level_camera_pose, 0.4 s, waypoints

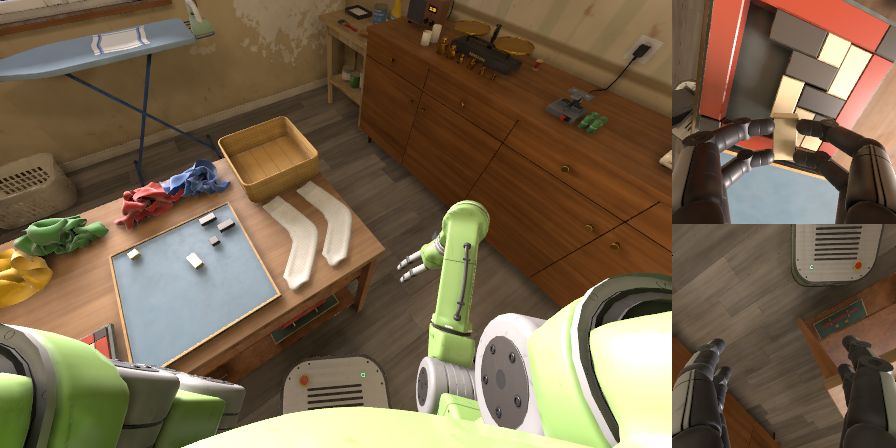R 260 670 278, 0 100 0, -100 0 -8, 126, tips 18 -74 147, 18 74 147, -18 74 147, -18 -74 147. L -608 688 42, 0 100 1, -79 0 61, 20, tips 18 19 130, 18 -17 130, -18 -18 130, -18 18 130. Base. Camera 741, 0 84 55, 100 0 0
R565668320500600500400500492126t500500500i500500500m500500500r500500500 L348672261500600501421500561020t500500500i500500500m500500500r500500500 B500500500

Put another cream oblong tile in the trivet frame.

R565668319500600500400500492126 L342673246500600501439500580006t500496498i500508496m500507497r500491496
